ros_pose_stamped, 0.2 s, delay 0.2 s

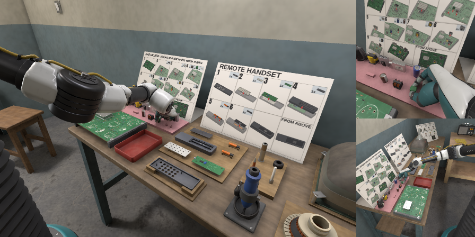R 439 -601 32, 32 45 -84, 82 -58 0, 2, tips 15 34 124, 16 58 125, 7 44 65, -9 41 58, -21 40 52. Base. Camera -355 -707 465, 88 2 -48, 2 -100 0
pose: {position: {x: 0.4389, y: -0.6012, z: 0.0322}, orientation: {x: -0.851, y: -0.441, z: -0.253, w: 0.131}}
gripper: {position: 0.0020}
thumb: {thumb_x: 0.0149, thumb_y: 0.0343, thumb_z: 0.1240}
index: {index_x: 0.0161, index_y: 0.0584, index_z: 0.1255}
middle: {middle_x: 0.0068, middle_y: 0.0443, middle_z: 0.0653}
ring: {ring_x: -0.0095, ring_y: 0.0407, ring_z: 0.0578}
little: {little_x: -0.0212, little_y: 0.0400, little_z: 0.0524}
base: {forward: 0.0000, left: 0.0000, turn_left: 0.000}

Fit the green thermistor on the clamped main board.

pose: {position: {x: 0.4479, y: -0.5773, z: 0.0744}, orientation: {x: -0.854, y: -0.435, z: -0.254, w: 0.130}}
gripper: {position: 0.0000}
thumb: {thumb_x: 0.0168, thumb_y: 0.0450, thumb_z: 0.1207}
index: {index_x: 0.0177, index_y: 0.0478, index_z: 0.1220}
middle: {middle_x: 0.0068, middle_y: 0.0453, middle_z: 0.0622}
ring: {ring_x: -0.0105, ring_y: 0.0414, ring_z: 0.0562}
little: {little_x: -0.0212, little_y: 0.0408, little_z: 0.0515}
base: {forward: 0.0000, left: -0.0001, turn_left: 0.000}
